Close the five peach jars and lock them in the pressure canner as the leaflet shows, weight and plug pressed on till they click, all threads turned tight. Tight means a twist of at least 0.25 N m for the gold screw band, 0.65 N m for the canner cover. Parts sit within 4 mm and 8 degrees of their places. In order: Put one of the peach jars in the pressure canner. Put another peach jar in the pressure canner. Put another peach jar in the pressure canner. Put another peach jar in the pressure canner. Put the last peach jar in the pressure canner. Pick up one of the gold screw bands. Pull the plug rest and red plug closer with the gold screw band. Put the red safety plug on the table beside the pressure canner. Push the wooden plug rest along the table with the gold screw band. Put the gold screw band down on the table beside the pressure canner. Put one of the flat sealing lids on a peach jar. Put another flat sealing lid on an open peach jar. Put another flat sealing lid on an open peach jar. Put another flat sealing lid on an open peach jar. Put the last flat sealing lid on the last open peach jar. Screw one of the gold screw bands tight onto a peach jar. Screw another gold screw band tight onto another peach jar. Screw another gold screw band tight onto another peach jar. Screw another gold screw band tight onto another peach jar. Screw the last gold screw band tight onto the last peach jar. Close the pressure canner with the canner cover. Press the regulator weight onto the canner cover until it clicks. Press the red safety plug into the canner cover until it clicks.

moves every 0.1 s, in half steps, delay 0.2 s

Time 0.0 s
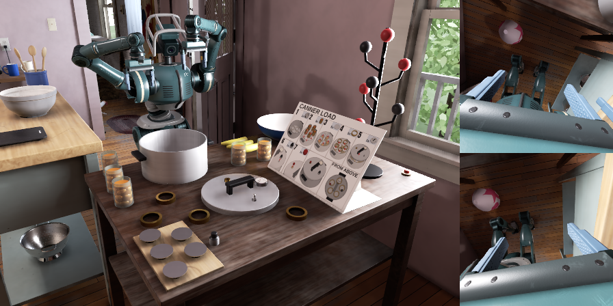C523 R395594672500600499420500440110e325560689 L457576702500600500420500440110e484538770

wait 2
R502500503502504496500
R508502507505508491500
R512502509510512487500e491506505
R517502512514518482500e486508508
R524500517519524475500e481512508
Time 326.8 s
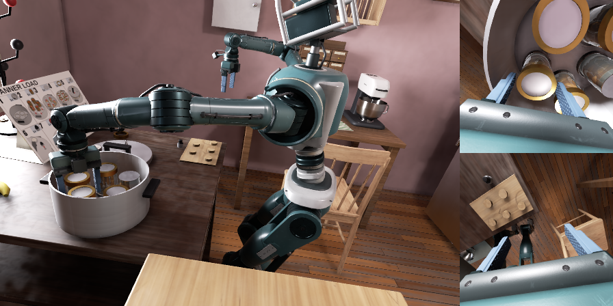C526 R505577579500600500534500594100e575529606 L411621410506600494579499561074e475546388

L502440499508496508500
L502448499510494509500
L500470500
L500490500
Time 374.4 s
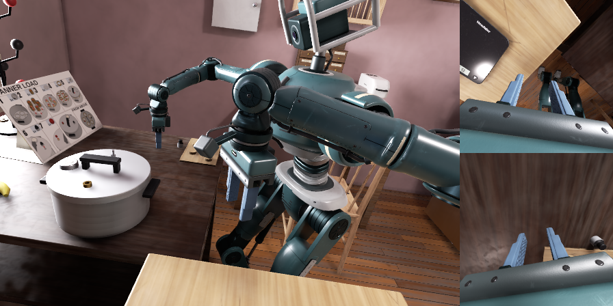C526 R440626510500600500480500598038e487554567 L513577354500600500459500591048e583535329

hold
hold
R499500498
hold
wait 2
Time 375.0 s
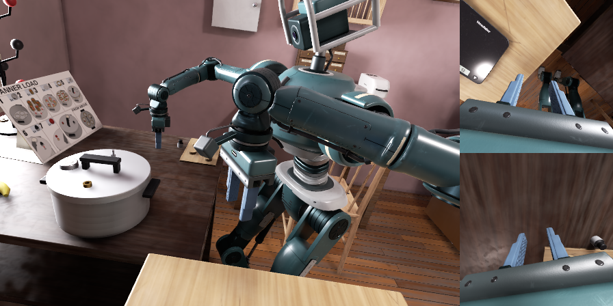C526 R440626510500600500480500598038e486554567 L513577354500600500459500591048e583535329

B500499497
B498495485
B495489467
B492484451
B490481442
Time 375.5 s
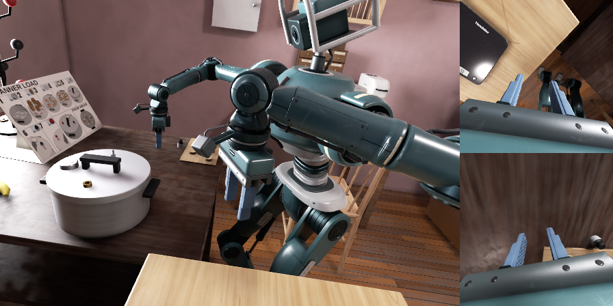C526 R441626512500600500482500598038e488554569 L511577355500600500461500592048e581535329

R502500500500498500500 B490481442
B492484451
B495489466
B498495485
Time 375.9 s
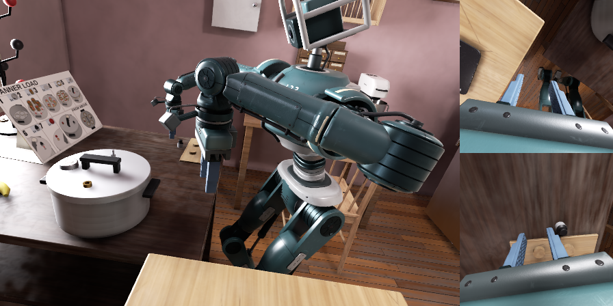C526 R451627541500600500497500600038e506554589 L496577375500600500476500597048e560535338

hold
hold
hold
hold
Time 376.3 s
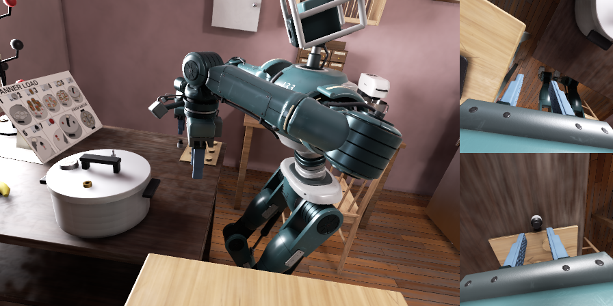C526 R456626552500600500503500600038e515554596 L491577383500600500482500598048e552535343

hold
hold
R499524504
R500546506
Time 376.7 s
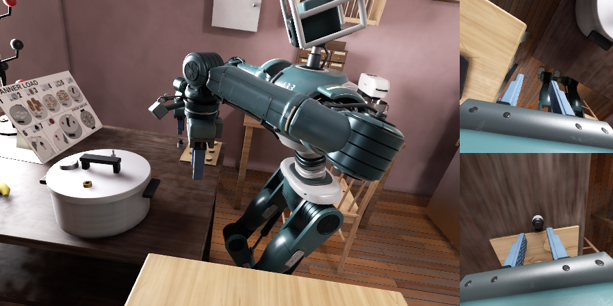C526 R456626552500600500503500600038e514554596 L491577383500600500482500598048e553535342

R500554506
R500546502
R500532502
R500518500
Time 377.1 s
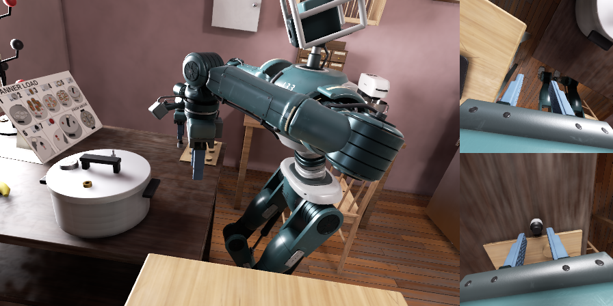C526 R456634553500600500502500600038e513555595 L491577383500600500482500598048e553535342

R500508500
hold
hold
R500500500500500500471
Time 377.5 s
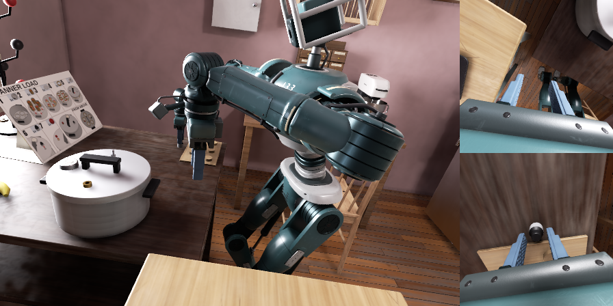C526 R456639553500600500502500600038e512557595 L491577383500600500482500598048e553535342

hold
hold
hold
hold
hold
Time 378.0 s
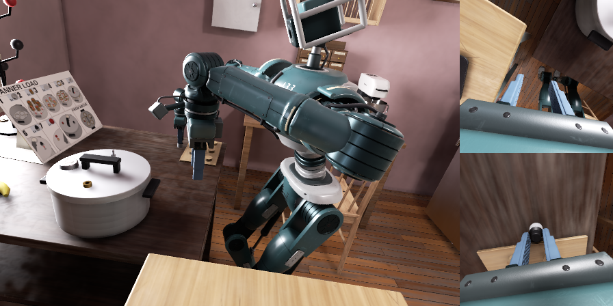C526 R456639553500600500502500600019e512557595 L491577383500600500482500598048e553535342

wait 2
R500488500
R500472500
R500450500
R500430500
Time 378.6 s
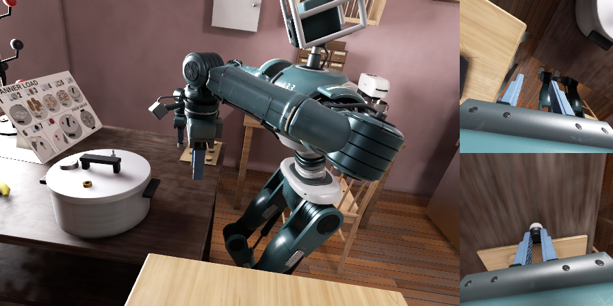C526 R456638553500600500502500600016e512557595 L491577383500600500482500598048e553535342

R498406500
R494388499500502500500
R482382498500506498500
R470382495500510498500e481470487
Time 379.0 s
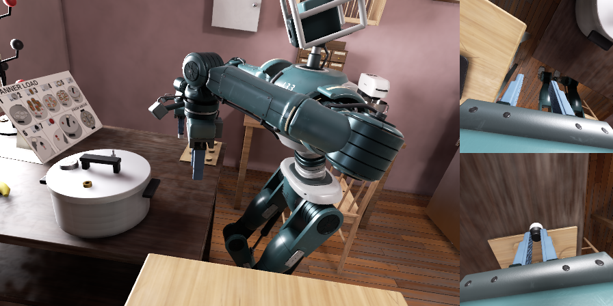C526 R456624553500600500503500600016e515554597 L491577383500600500482500598048e553535342

R456388493500516500500
R448398493500518500500
R451420492500518500500
R458446494502514500500
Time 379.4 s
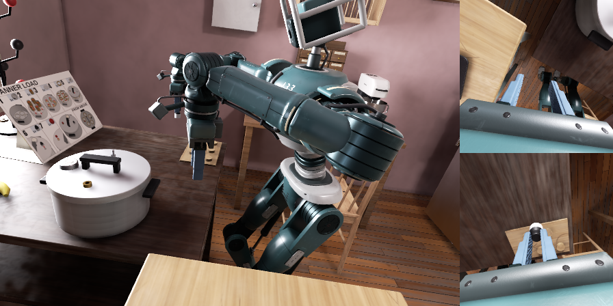C526 R450599552500600500510500599016e512548595 L491577383500600500482500598048e553536342

R476472496502508500500
hold
hold
hold
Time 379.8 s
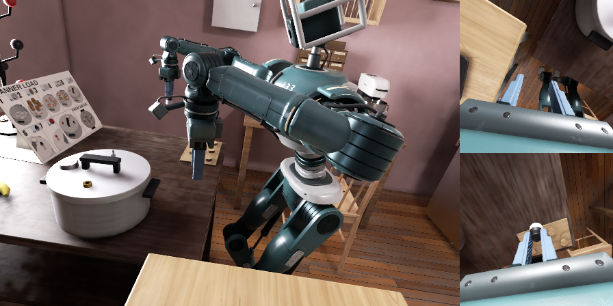C526 R442586551500600500520500598016e505544590 L491577383500600500482500598048e553535342

hold
hold
R500502500
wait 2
R500500500
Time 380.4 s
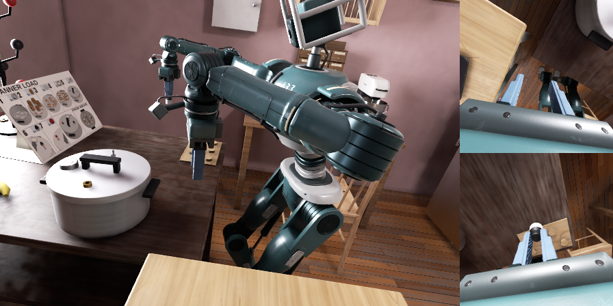C526 R442586551500600500520500598016e505544590 L491577383500600500482500598048e553535342

hold
B500500501
B501501507
B502502519
B502504532
B503506545
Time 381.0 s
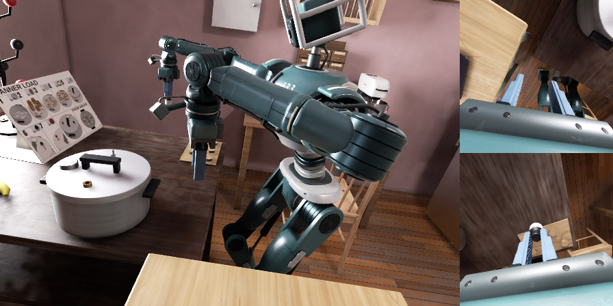C526 R441587549500600500519500598016e504544589 L492577382500600500480500598048e554535342

B504507556
B505508565
B505509571
B506509575
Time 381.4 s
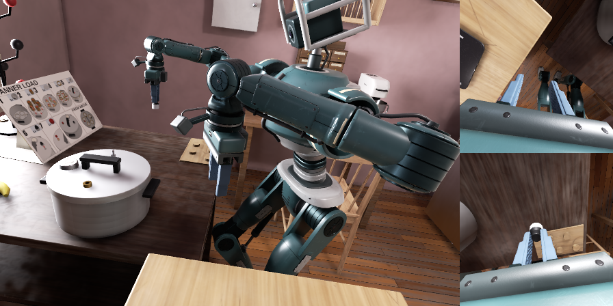C526 R431586526500600500505500600016e489544577 L505577368500600500466500594048e569535338

B506509577
B505509575
B505509572
B505508565
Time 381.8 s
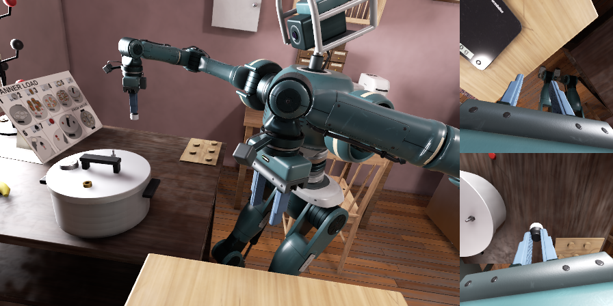C526 R421587488500600501482499598016e467544551 L529577351500600500446500584048e598536336

B504507556
B503505545
B502504533
B502502520
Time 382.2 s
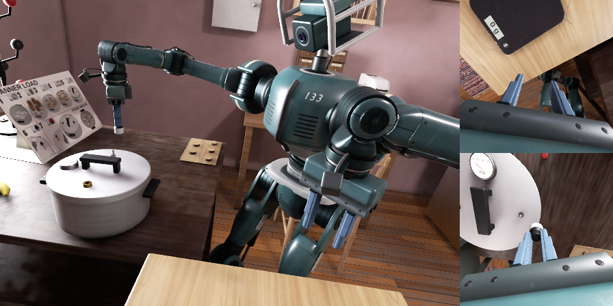C526 R420587456500600501465499594016e453544525 L551577341500600500432500573048e623536339

R500500502498500500500
hold
hold
hold
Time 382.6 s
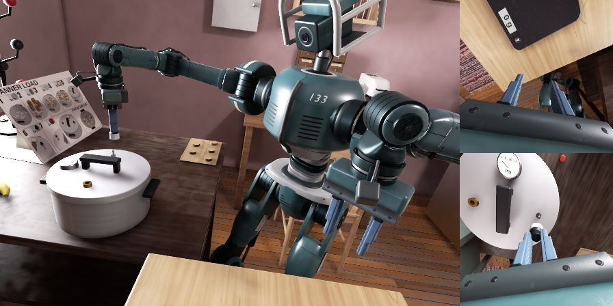C526 R421586448500600500460500592016e449544516 L557577339500600500428500570048e631536342

hold
hold
hold
R500514500
R502530499
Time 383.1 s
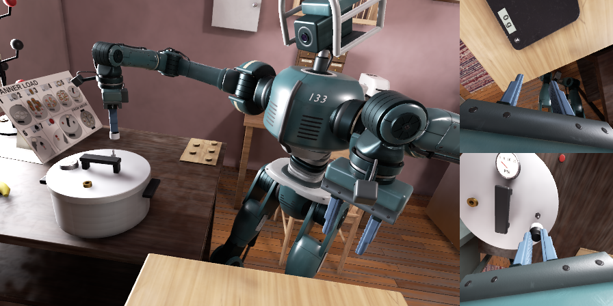C526 R421586448500600500460500592016e450544516 L557577339500600500428500570048e631535342

R502536499
R500530500
R500516500
hold
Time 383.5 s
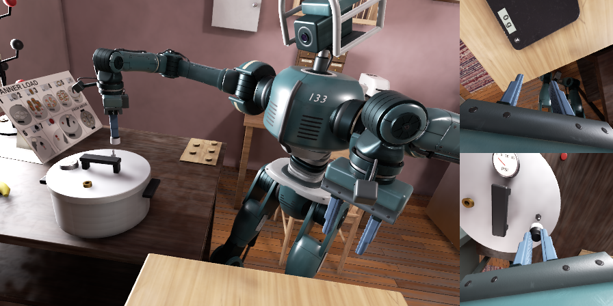C526 R421591448500600500460500592016e450546517 L557577339500600500428500570048e631535342

R500500500
hold
R498500501
R489508503
R481518503
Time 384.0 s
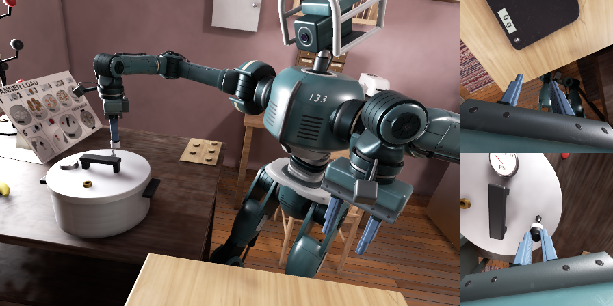C526 R421594448500600500460500592016e450547517 L557577339500600500428500570048e631535342

R483524502
R491522502
R498520500
R500522500
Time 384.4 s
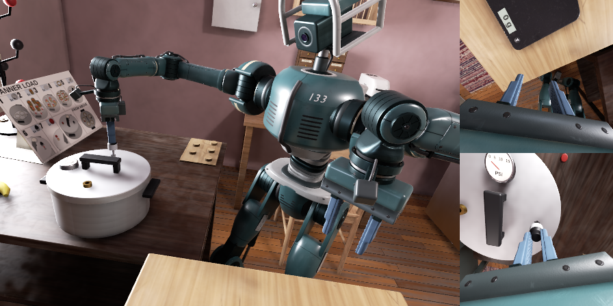C526 R418597449500600500460500592016e449548517 L557577339500600500428500570048e631535342

R500524500
hold
hold
hold
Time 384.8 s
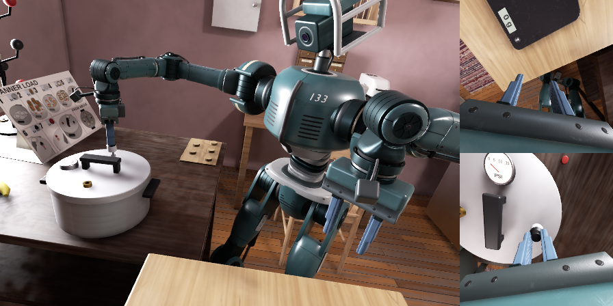C526 R417598448499600499460500592017e449548517 L557577339500600500428500570048e631535342

R503506503
R503496503
R505492503
hold
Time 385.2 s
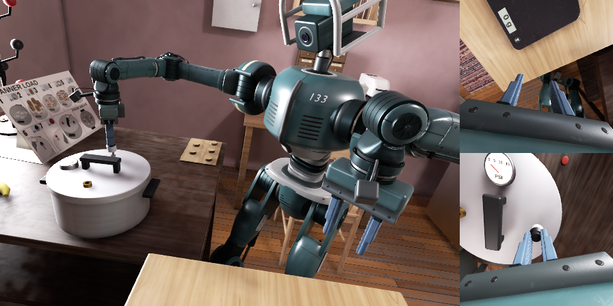C526 R417598448499600499460500592017e449548516 L557577339500600500428500570048e631536342

R504502501
R500512500
R500516502
R500520502
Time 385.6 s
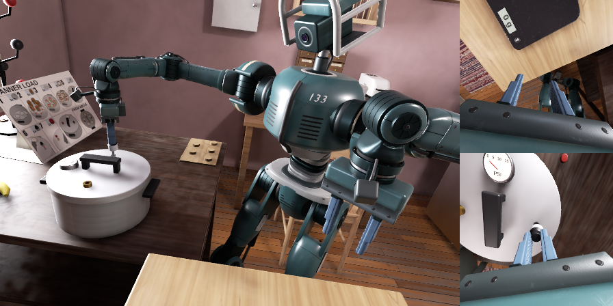C526 R418598449500600500460500592017e449548517 L557577339500600500428500570048e631536342

R498522501
hold
hold
R498508500
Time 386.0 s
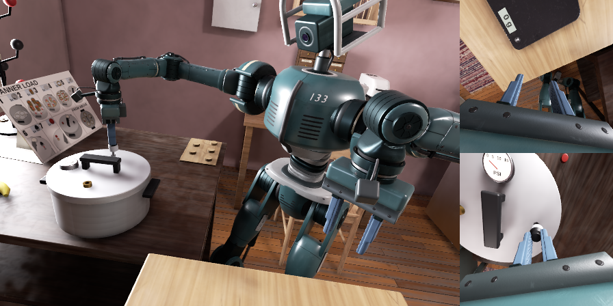C526 R418598449499600499460500592017e450548517 L558577339500600500428500570048e631535342

R498496500
R498492500
R498494500
R498502500
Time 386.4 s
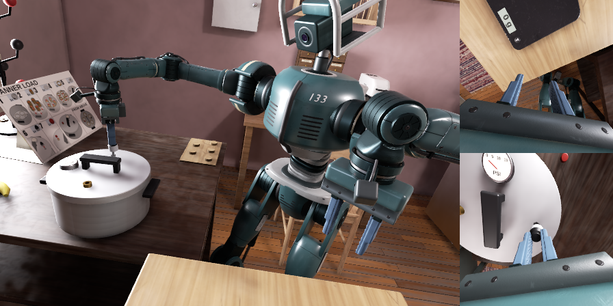C526 R418598449500600500460500592017e449548517 L557577339500600500428500570048e631536342

R498512500
R498516500
R500514500
R500510500
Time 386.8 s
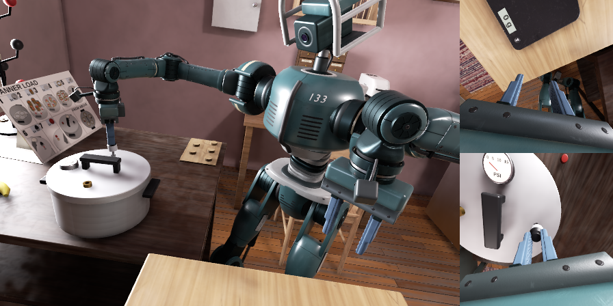C526 R417598449500600500460500592017e449549517 L557577339500600500428500570048e631535342

hold
hold
hold
hold
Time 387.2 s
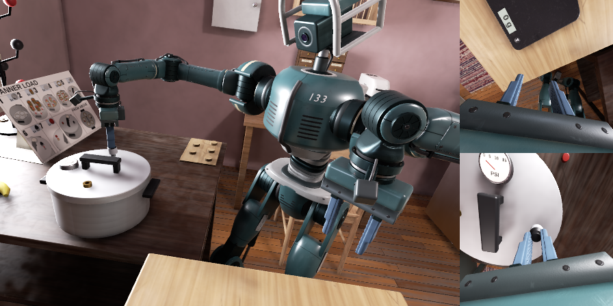C526 R417600449500600500460500592017e449549517 L557577339500600500428500570048e631535342

hold
R500498500
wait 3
R500508500
R500516502
R500522502
R500526502e501498502
R498530501
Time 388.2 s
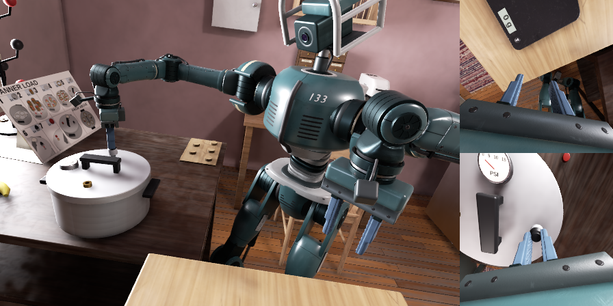C526 R417601448500600499460500592017e449549517 L557577339500600500428500570048e631535342

R498532501
R498540501
R496544501
R496546501
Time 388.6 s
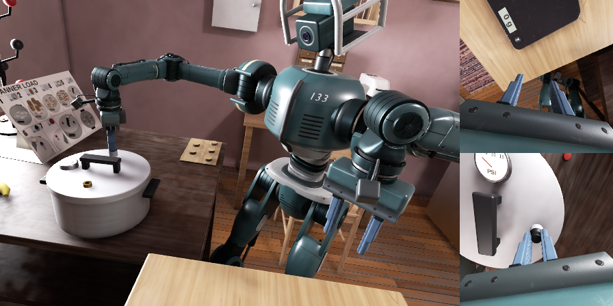C526 R418603449499600499460500592017e449549517 L558577339499600500428500570048e631535342

hold
hold
R498532501
R498520501
R500506502
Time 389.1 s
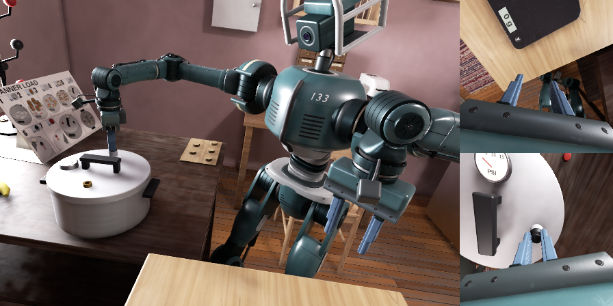C526 R418603449499600499460500592017e449549517 L558577339499600500428500570048e631535342

R500496502
R500494500
hold
hold
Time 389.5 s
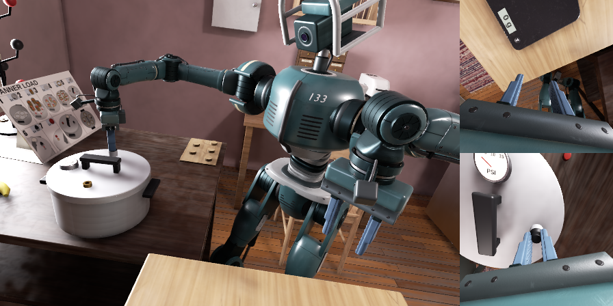C526 R418603449500600500460500592017e449549517 L557577339500600500428500570048e631535342

hold
hold
R500498500500502500515
hold
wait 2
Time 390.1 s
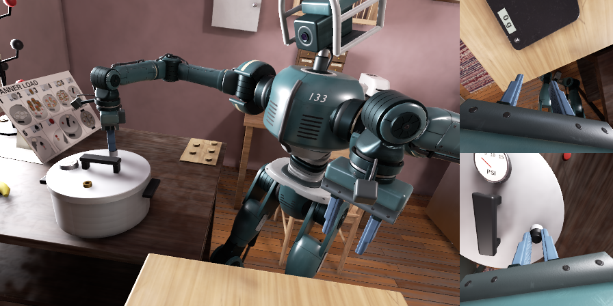C526 R418603449500600500461500592024e449549517 L557577339500600500428500570048e631535342

R500498502
R500472502
R497448503500504500506
R482444520500524500500
